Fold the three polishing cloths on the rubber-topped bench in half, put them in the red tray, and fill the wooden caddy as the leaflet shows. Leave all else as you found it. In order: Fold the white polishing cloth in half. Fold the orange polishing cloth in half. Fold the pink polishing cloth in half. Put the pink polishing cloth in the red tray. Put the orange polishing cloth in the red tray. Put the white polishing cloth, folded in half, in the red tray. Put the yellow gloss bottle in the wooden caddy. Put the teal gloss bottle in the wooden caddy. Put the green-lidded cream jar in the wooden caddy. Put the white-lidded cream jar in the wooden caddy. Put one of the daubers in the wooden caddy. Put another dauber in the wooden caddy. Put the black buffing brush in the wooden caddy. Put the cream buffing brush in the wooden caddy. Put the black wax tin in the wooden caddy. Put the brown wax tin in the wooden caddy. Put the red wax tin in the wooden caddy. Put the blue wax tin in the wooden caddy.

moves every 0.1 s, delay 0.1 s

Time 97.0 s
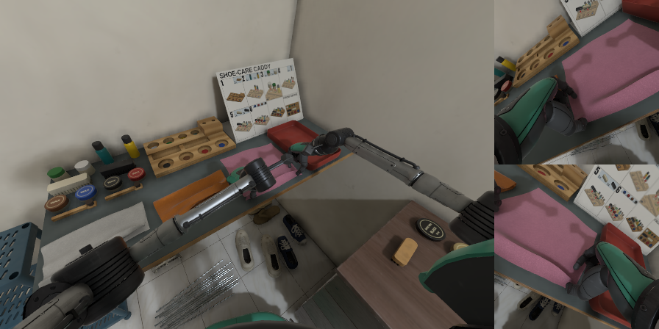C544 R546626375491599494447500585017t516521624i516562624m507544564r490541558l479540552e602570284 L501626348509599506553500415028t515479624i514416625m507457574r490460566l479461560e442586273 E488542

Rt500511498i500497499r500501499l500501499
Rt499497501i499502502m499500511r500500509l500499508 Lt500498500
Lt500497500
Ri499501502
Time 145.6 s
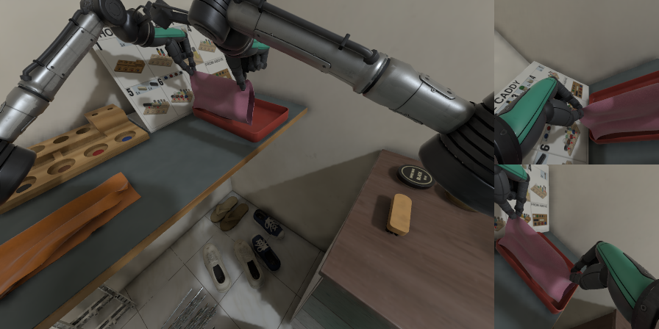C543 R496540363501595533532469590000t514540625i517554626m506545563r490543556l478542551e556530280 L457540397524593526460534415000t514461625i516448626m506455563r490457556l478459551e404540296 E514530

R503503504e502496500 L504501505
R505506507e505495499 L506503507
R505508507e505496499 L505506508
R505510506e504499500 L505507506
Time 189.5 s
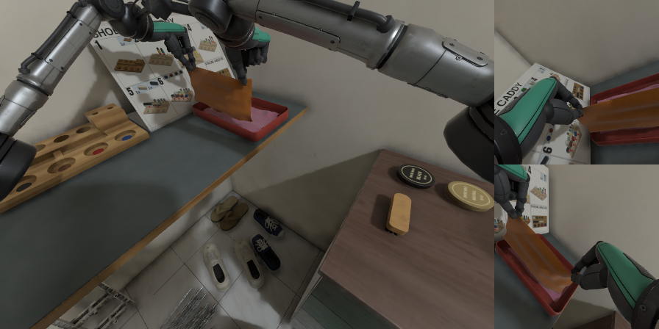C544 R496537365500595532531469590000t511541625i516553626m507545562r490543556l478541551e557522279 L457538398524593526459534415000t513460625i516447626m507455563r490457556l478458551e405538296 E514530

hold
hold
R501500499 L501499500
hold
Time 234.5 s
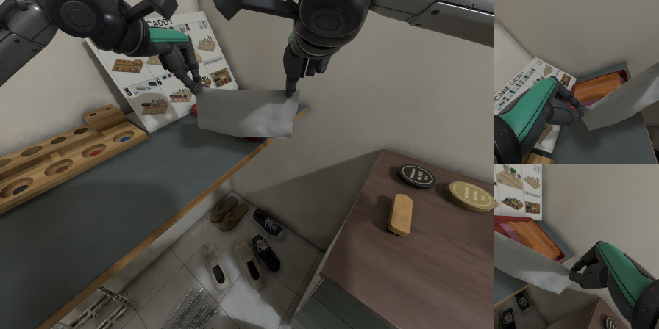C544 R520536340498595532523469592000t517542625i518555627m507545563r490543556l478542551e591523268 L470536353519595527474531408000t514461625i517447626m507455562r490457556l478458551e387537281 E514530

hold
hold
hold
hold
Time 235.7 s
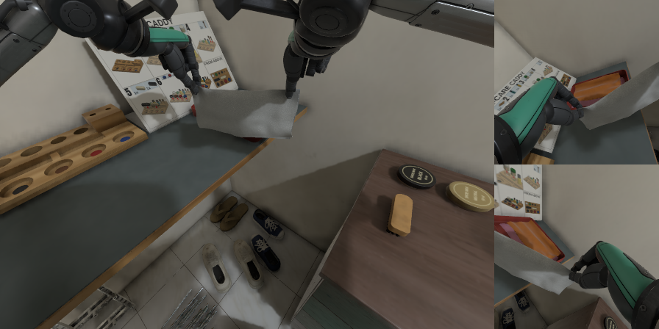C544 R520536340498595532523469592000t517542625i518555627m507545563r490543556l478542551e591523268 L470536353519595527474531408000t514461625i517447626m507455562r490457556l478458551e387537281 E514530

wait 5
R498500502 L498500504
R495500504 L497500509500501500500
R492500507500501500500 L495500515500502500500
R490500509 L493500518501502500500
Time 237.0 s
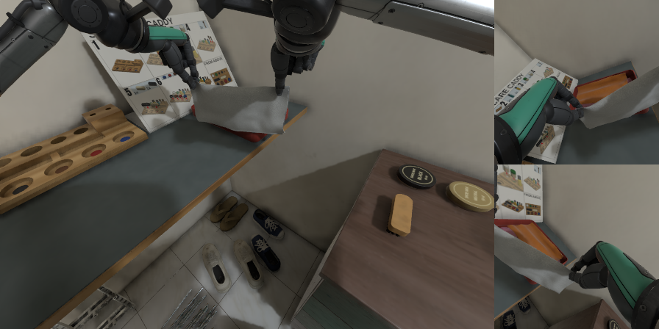C544 R514536345498595532525470592000t517542625i518555627m507545563r490543556l478542551e584522272 L466537364520594526471532410000t514461625i517447626m507455562r490457556l478458551e389538283 E514530

R489500511 L493500521501502500500
R488500511500502500500 L493500521501502500500
R488500510 L493500521501502500500
R488500510 L493499521501502500500
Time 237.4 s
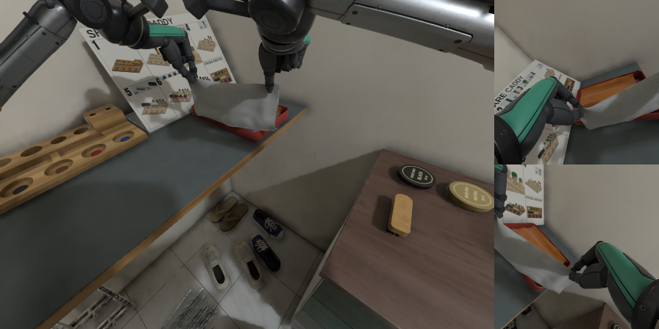C544 R509537350499595532527470592000t517542625i518555627m507545563r490543556l478542551e577521274 L463537372520594527468532411000t514461625i517447626m507455562r490457556l478458551e392539286 E514530

R488499511501501500500 L493499522501502499500
R488499511501502500500e484495504 L493500522501502500500
R487500511 L494500521501502500500
R487500511 L494499521501502500500
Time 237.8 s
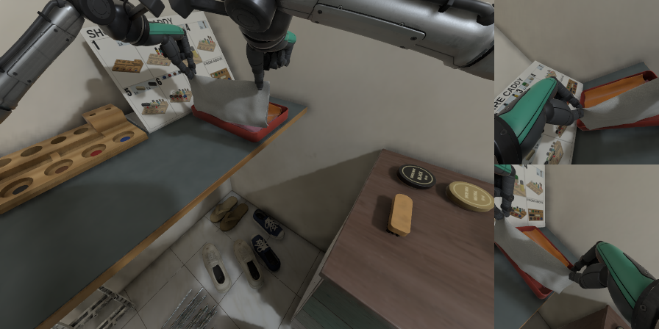C544 R505537354500595532528469591000t517542625i518555627m507545563r490543556l478542551e571520276 L461537381522594526465533412000t514461625i517447626m507455562r490457556l478458551e395540289 E514530

R487499511500501500500 L493499521501502500500
R487499511501502500500 L493499521501503500500
R487499512 L494500521
R487499512501501500500 L494500521501502499500
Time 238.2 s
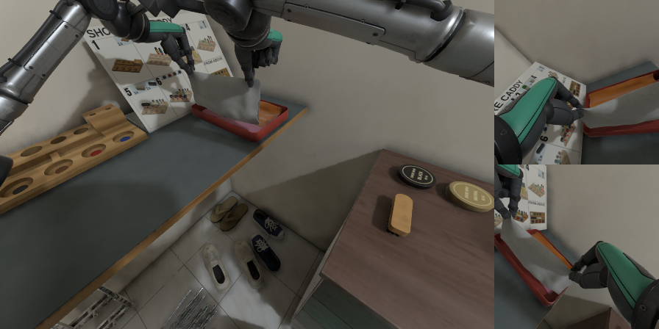C544 R499537359500595532530469590000t517542625i518555627m507545563r490543556l478542551e563520278 L458537390523594526462533414000t514461625i517447626m507455562r490457556l478458551e400540293 E514530

R489500510500501501500e484495501 L496499517e509495507
R492500506e489493500 L496499512501501500500
R497499503 L498499506
hold
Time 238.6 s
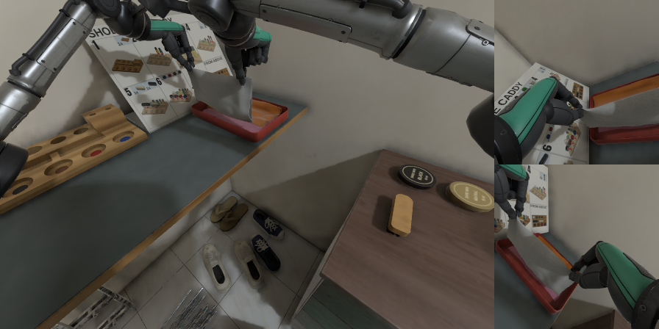C544 R496537362500595532531470590000t517542625i518555627m507545563r490543556l478542551e559518278 L457537396524594526461534415000t514461625i517447626m507455562r490457556l478458551e403538295 E514530

R500499500
hold
hold
hold
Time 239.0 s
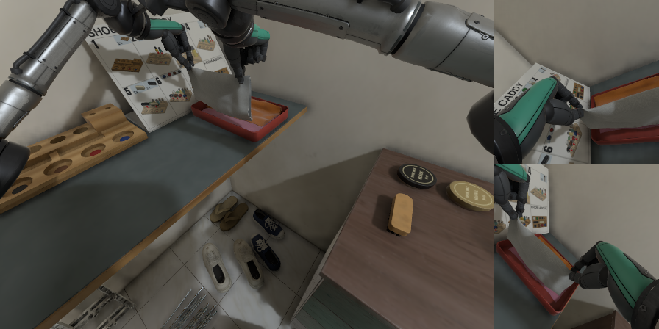C544 R495536362500595532531469590000t517542625i518555627m507545563r490543556l478542551e558518278 L457537396523594527460534415000t514461625i517447626m507455562r490457556l478458551e403538295 E514530

hold
R502499500 L501499500
hold
hold
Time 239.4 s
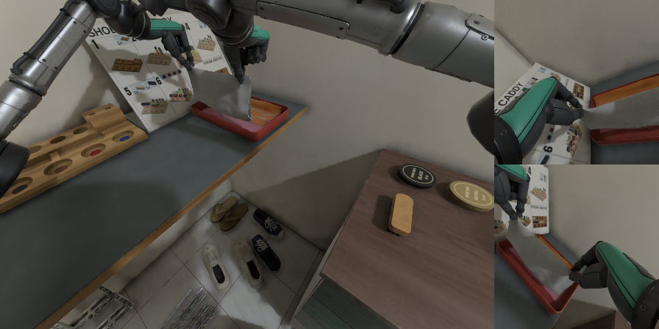C544 R496536363500595532531469590000t517542625i518555627m507545563r490543556l478542551e559518278 L457536396523593527460534415000t514461625i517447626m507455562r490457556l478458551e403538295 E514530

L500499500
hold
hold
hold
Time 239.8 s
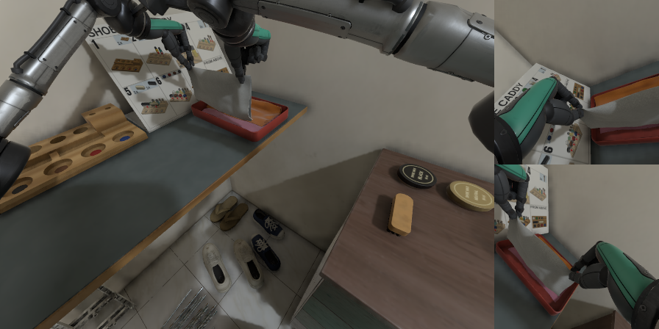C544 R496536363500595532531469590000t517542625i518555627m507545563r490543556l478542551e559518278 L457536396523593527461534415000t514461625i517447626m507455562r490457556l478458551e403538295 E514530

hold
hold
hold
hold
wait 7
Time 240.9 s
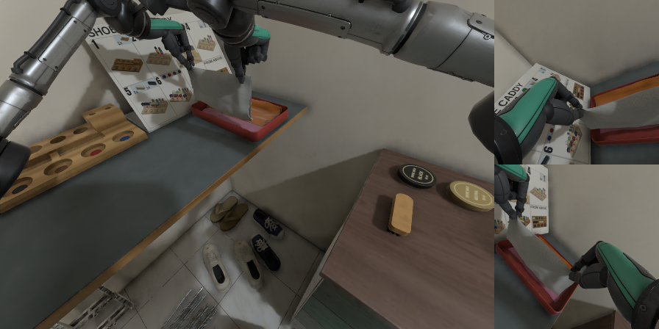C544 R496536363500595532531469590000t517542625i518555627m507545563r490543556l478542551e558518278 L457536396523593527460534415000t514461625i517447626m507455562r490457556l478458551e403538295 E514530

hold
hold
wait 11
R499503499 L500502498
R499507498e502497499 L499506498
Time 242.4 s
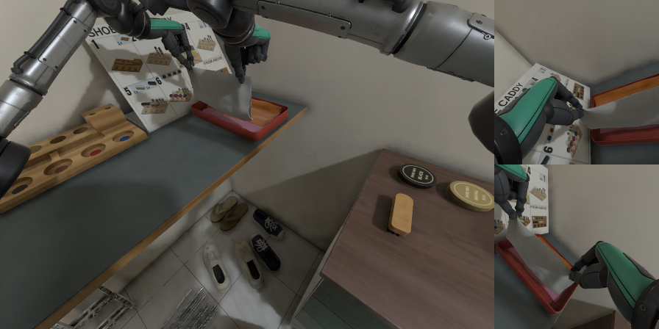C544 R496536363500595532531469590000t517542625i518555627m507545563r490543556l478542551e558518278 L457536396523593527460534415000t514461625i517447626m507455562r490457556l478458551e403538295 E514530

R499511497 L499511498
R499512497 L499513498
R499515498 L500514498
R500514500 L500513500
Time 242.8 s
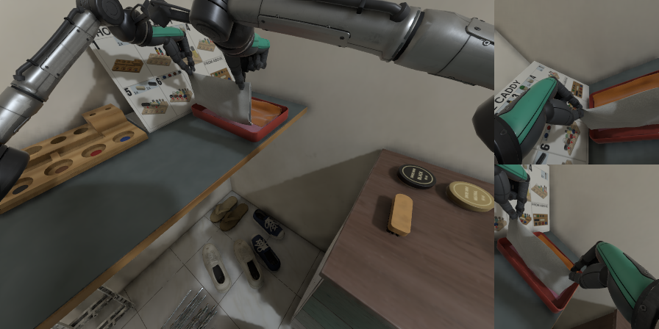C544 R495541362500595532531469590000t517542625i518555627m507545563r490543556l478542551e560519278 L456541396523594527460534415000t514461625i517447626m507455562r490457556l478458551e401540294 E514530

R502512501501500499500 L502513502
R503511503 L503512503501500499500
R505509504 L505510505
R506508506501501500500 L505508506502500499500
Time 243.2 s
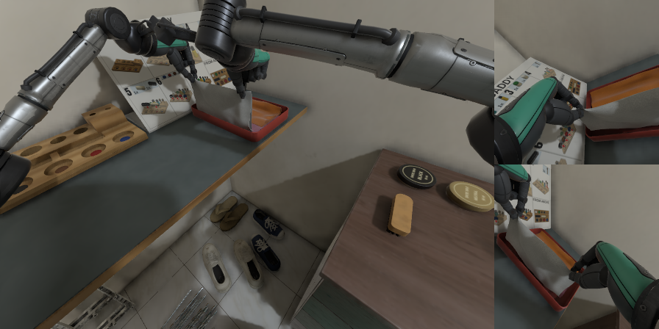C544 R496546363501594533531468590000t517542625i518555627m507545563r490543556l478542551e561521279 L457546397524593527461535415000t514461625i517447626m507455562r490457556l478458551e401543294 E514530

R507505507 L507506508
R508504509501501500500 L508505509
R509503511 L509504510501499500500
R510504512 L510503511502499499500
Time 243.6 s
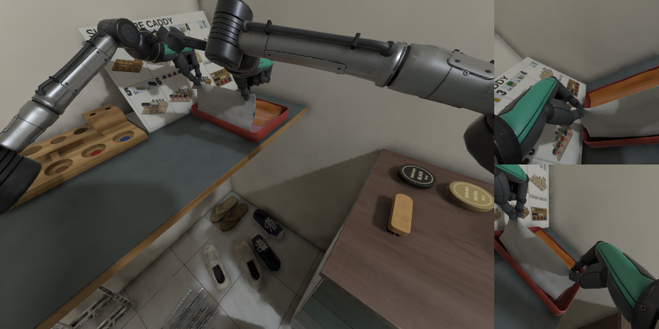C544 R498548365501594534532467589000t517542625i518555627m507545563r490543556l478542551e561522279 L460549400525593528461536415000t514461625i517447626m507455562r490457556l478458551e403543295 E514530

R511504512501501500500 L510503511502499499500
R511504512 L510504511
R511505512501500499500e501499500 L510505511502499500500
R511505512501500499500 L511506511
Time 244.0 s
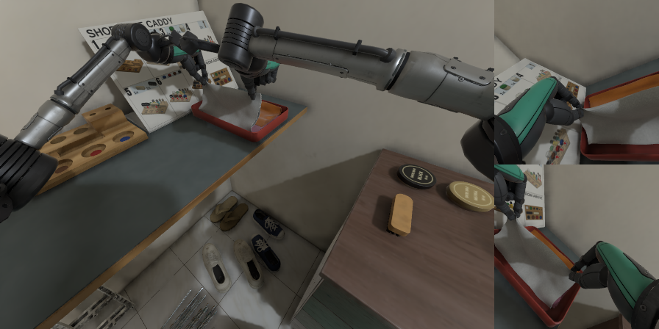C544 R503550370501594535532467588000t517542625i518555627m507545563r490543556l478542551e562524279 L464550404525592530462538416000t514461625i517447626m507455562r490457556l478458551e408544298 E514530

R510506511 L510508511502500499500
R510508511501500500500 L510508511502500499500
R510510511501500500500 L509510511
R510510511 L510509511502500500500
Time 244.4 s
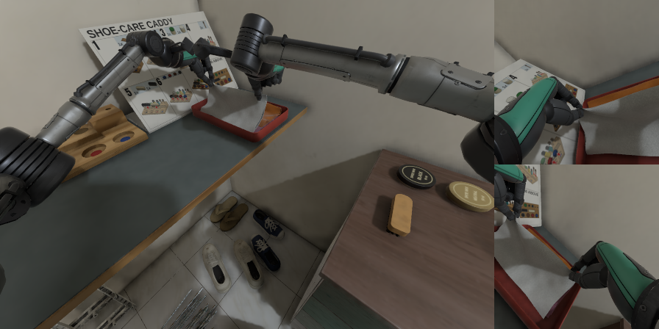C544 R507553376502593536532465588000t517542625i518555627m507545563r490543556l478542551e563526279 L468554410526591533463541417000t514461625i517447626m507455562r490457556l478458551e414545301 E514530

R509510510501500500500 L509509510502500499500
R509509509502501500500 L508510509
R508510508 L507511508501499499500
R507511508 L508511508501499500500
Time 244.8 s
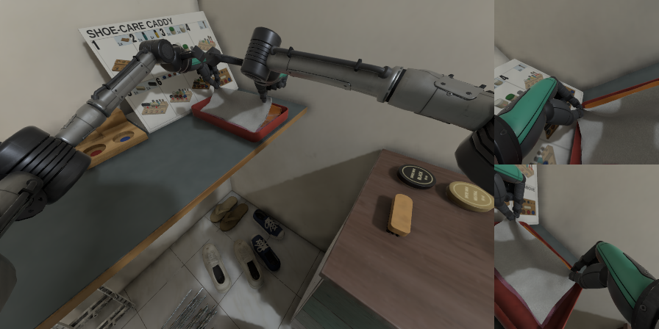C544 R511558380502593537533464587000t517542625i518555627m507545563r490543556l478542551e563528279 L472558414527590534463542417000t513461625i517447626m507455562r490457556l478458551e419547302 E514530

R506512507501501499500 L507511507501499500500
R506512506 L506511506501499500500
R504512505 L504511505501499500500
R504511504 L504511504
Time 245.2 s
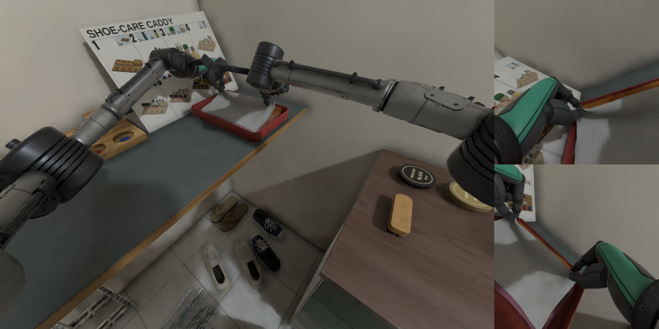C544 R514562383504592538533463587000t517542625i518555627m507545563r490543556l478542551e562531280 L475563417527590535464543417000t513461625i517448626m507455562r490457556l478458551e422548303 E514530

R503511503 L503510503
R503510502 L502510503
R502509502 L501507502
R501506501 L501505501
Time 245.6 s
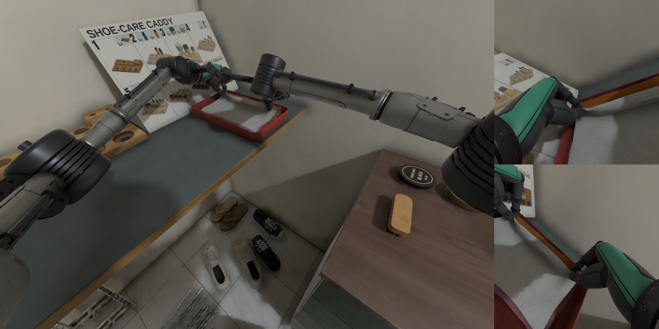C544 R515567384504592538533463587000t517542625i518555627m507545563r490543556l478542551e562533280 L476567418526590536465544417000t513461625i517448626m507455562r490457556l478458551e424549304 E514530

L501502500
hold
L500500499
hold
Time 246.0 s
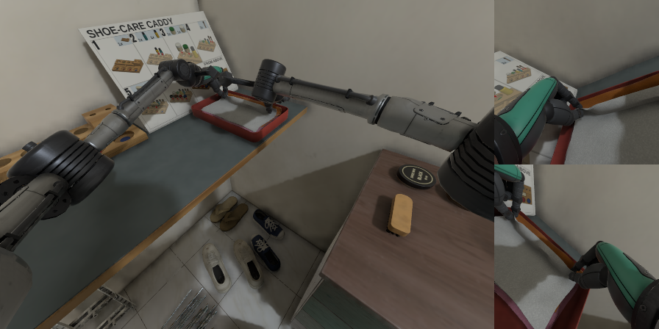C544 R515568385504592538533463587000t517542625i518555627m507545563r490543556l478542551e562534280 L476568418526589536465544417000t513461625i517448626m507455562r490457556l478458551e424550304 E514530

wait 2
Rt500516493i502480492m500500501r500500501l500500501 Lt504482493i503517493m500500501r500500501l500500501
Rt499504497i499493496m500499505r501498503l500500503 L501499500t503494497i501505497m500501505r500501502
R500499500t499490499i499509499m499501507r501497506l501498506 Lt502508499i499490499m500502508r500501505l501501504
Rt499485500i499513500m499499509r500498508l501497507 Lt502513500i499485500m500500506r500502505l501502505
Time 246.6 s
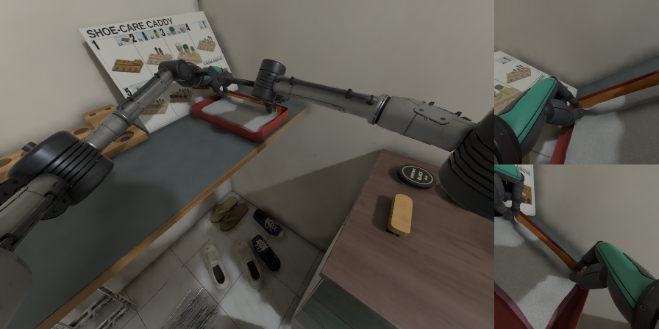C544 R515568385504592538533463587000t516541624i516555626m507544566r490542558l478542552e562534280 L476568418526589536465544417000t513461624i516447626m507456565r490458557l478458552e424550304 E514530

Rt499483500i499514499m500499507l501498505 Lt502514500i498484500m500500504
Rt500491501i499508500m500499504r500500504l500499503 Lt500509500i499491500m499500502r500500502
Ri499502499r500500502 Lt500503500i500498500m499500502r500500502l500500502
Rt500501500i500499500l500500501 Li500501500m500500502r500500502
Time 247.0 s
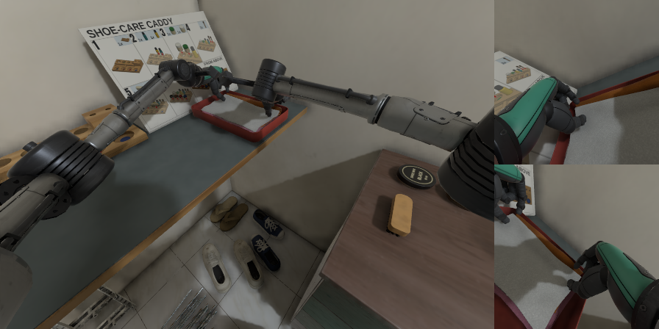C544 R515568385504592538533463587016t515525624i515568625m506543574r490540565l479539559e562534280 L476568418526590536465544417016t515475624i515432625m506457571r490459562l478460556e424550304 E514530

Ri500499500 L500499500t500499500m500500502r500500502l500500502
R501499500 Lm500500502r500500502
R501498501 L501498501m500500502
L501498501
R500498501 L501497501r500501501l501501501
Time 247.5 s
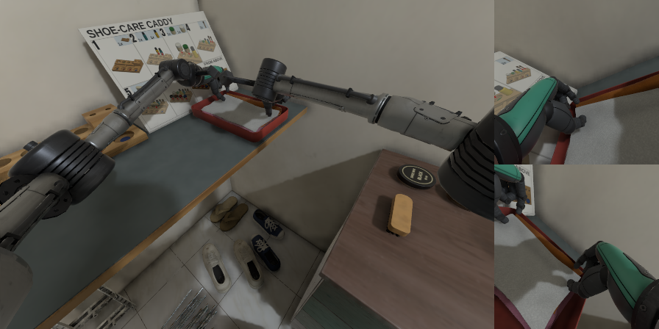C544 R515568385504592538533463587014t515527624i515568625m506544574r490540566l478539560e562534280 L477568419527589536465544417015t515474624i515432625m506457574r490459565l478460559e425549304 E514530

R501498500
R501497500 L500497500
L500498500
hold
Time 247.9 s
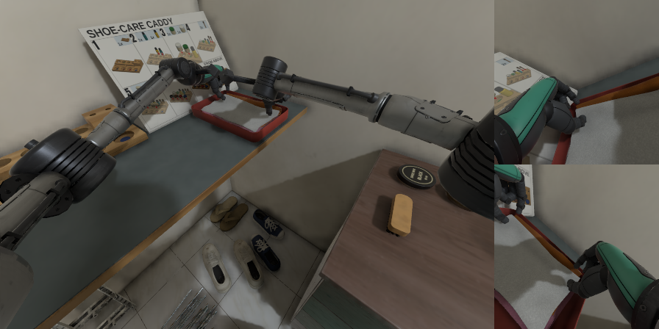C544 R516567385504592538533463587014t515527624i515568625m506544574r490540566l478539560e562533280 L477567419526590536465544417015t515474624i515432625m506457574r490460566l479461560e425549304 E514530

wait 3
R500497500 L501497500
R500494501 L501494501
R501489501e499492500 L501489501
R501485500 L501485500
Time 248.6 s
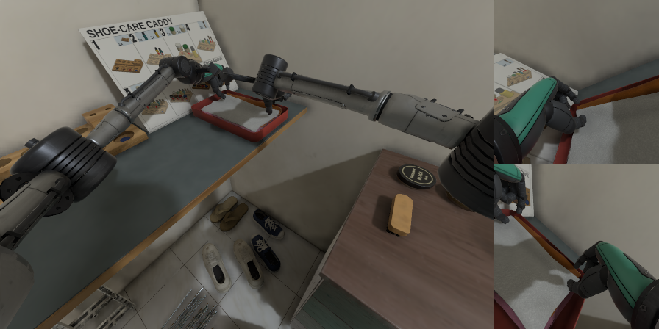C544 R516566386504592538533463587014t515527624i515568625m506544574r490540566l478539560e562532280 L477566419526590536465544417015t515474624i515432625m506457574r490460566l479461560e426548304 E514530

R501481499 L501481498e498489501
R500478496 L500478496499500500500
R498475491499499501500 L497475490498500501500
R496473485498499501500 L496472485498500501500
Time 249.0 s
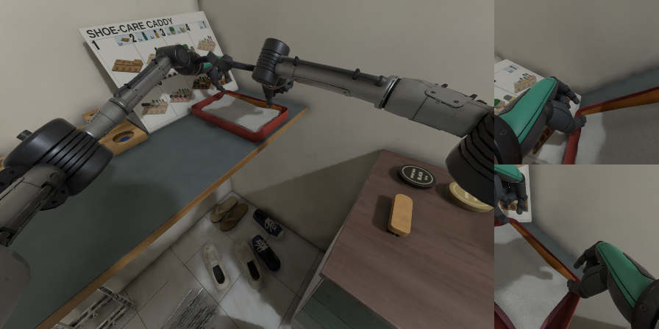C544 R516558385503592538533463587014t515527624i515568625m506544574r490540566l478539560e563528279 L477558418526590535465543417015t515474624i515432625m506457574r490460566l479461560e425544305 E514530

R496474485498499501500 L495474484
R496480486 L496479486499500500500
R498489492 L497489491
R500496497499500500500
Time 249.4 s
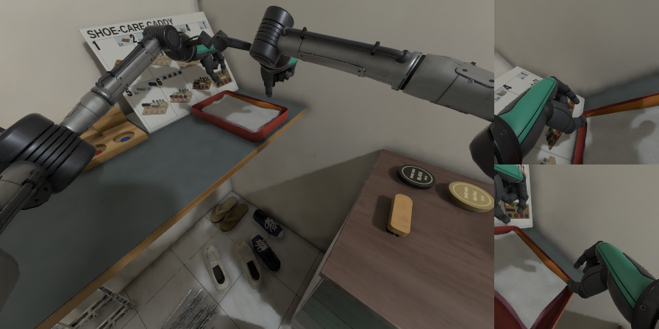C544 R514549379502593537532465588014t515527624i515568625m506544574r490540566l478539560e565525279 L475549413525591534464541416015t515474624i515432625m506457574r490460566l479461560e420542303 E514530

hold
hold
hold
R504498497500497498500t500493500i500506500 L498498493499500500500
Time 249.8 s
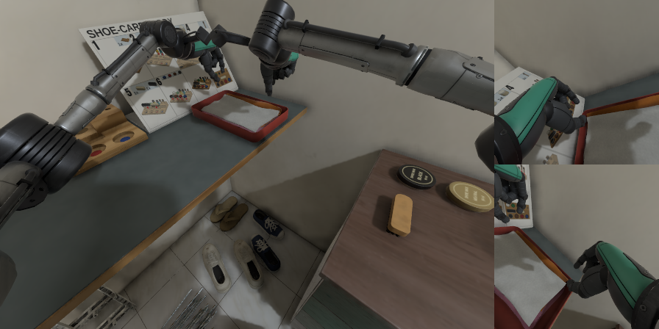C544 R514549379502593536532466588014t515527624i515568625m506544574r490540566l478539560e565524278 L475549412526591533464541416015t515474624i515432625m506457574r490460566l479461560e419542303 E514530

R509497495499494497500t500492500i500508500 L494497485499500501500
R516495493498490495500e523496494 L490497475499500501500
R519494491498488493500e527494491 L488496468498500501500
R522493489498486492500 L486496464
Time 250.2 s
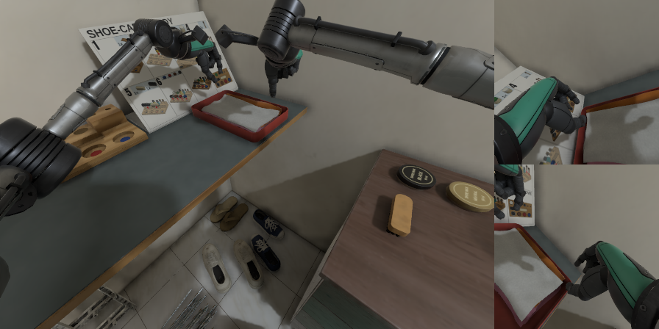C544 R517548377503594535524466591025t515520624i515575625m506544574r490540566l478539560e570524277 L473548407525591533464540416015t515474624i515432625m506457574r490460566l479461560e414543301 E514530

R522493489498486493500 L485494464498501500500
R522493489498486493500 L485496464497501501500
R522494490498486492500 L486495465
R522493490498486492500 L486496464497501501500e473493479
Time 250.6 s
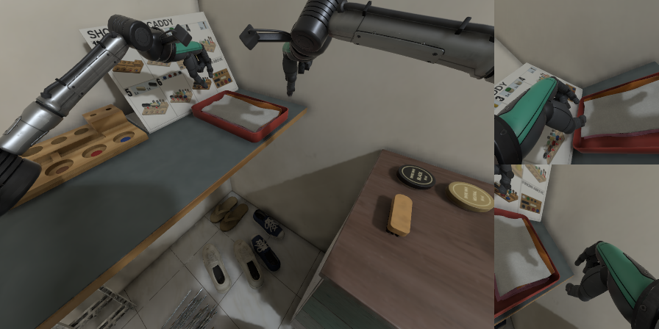C544 R527545373507594533500467594026t515519624i515576625m506544574r490540566l478539560e584522272 L466546391524592530464537415015t515474624i515432625m506457574r490460566l479461560e398544291 E514530

R522493490498486493500 L486495464
R522493490498486493500 L486495464497501500500
R522493489498486492500e519497487 L486495464497501500500
R522493489498486492500e518494486 L485495464497501501500
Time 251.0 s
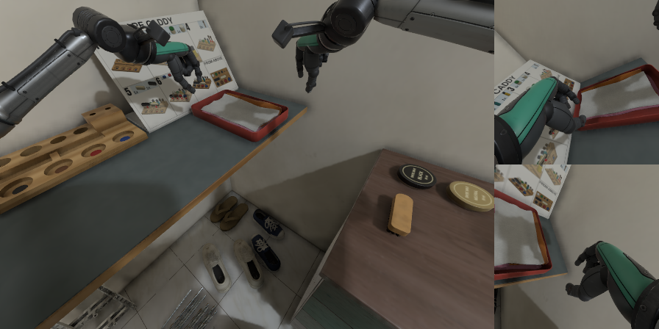C544 R536542368511594533478470593026t515519624i515576625m506544574r490540566l478539560e593522266 L460544377523593528463535414015t515474624i515432625m506457574r490460566l479461560e388541282 E514530

R522493489497486493500e516496487 L485495464
R522494490497486493500 L486495464497500501500
R522494490498486493500 L486495465
R522494490498486492500 L486495465497501501500
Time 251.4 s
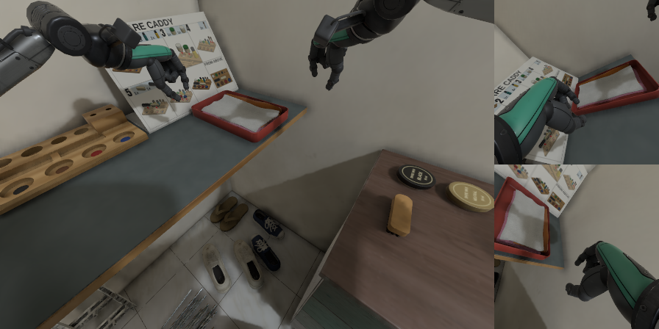C544 R545540364515594532457477587026t515519624i515576625m506544574r490540566l478539560e599522261 L455543363522594526462533413015t515474624i515432625m506457574r490460566l479461560e380537270 E514530

R522494490498486492500 L485495464
R522493490498486492500 L485495464498501501500
R522494489498486492500 L485495464498500500500
R523493489498486492500 L486495465497500500500
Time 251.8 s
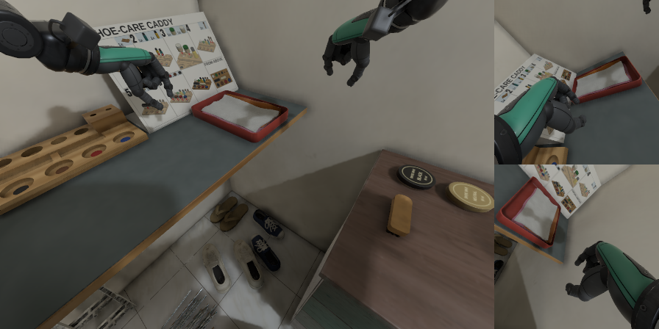C544 R554538360519592533439485578026t515519624i515576625m506544574r490540566l478539560e603522257 L449542349521595524461530413015t515474624i515432625m506457574r490460566l479461560e374531255 E514530

R523493489497486492500 L486495465497501501500
R522493490497486492500 L486495465497501501500e495489461
R521494491498487493500 L486495466e497493461
R517495492498489494500 L488495471498500500500
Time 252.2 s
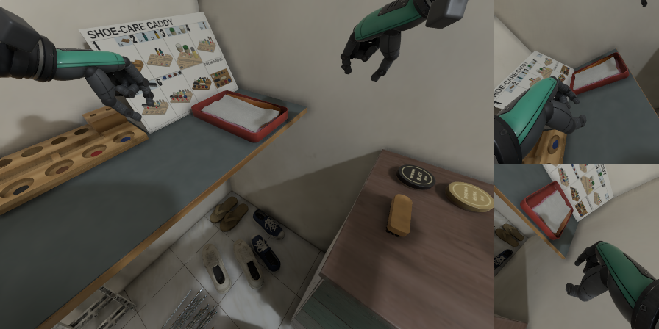C544 R563535356522591534424495564026t515519624i515576625m506544574r490540566l478539560e605522255 L443540335520596521461527412015t515474624i515432625m506457574r490460566l479461560e371526239 E514530

R513495493499492495500 L491496479
R507497496499495497500 L495498489
L498500496
hold
